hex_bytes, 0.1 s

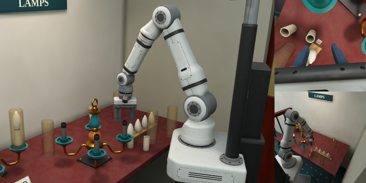R -39 662 1588, 0 100 0, -99 0 -12, 55. Camera 809, 1 30 95, 100 -4 0

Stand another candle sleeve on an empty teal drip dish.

8087838B17EF7FB74E807
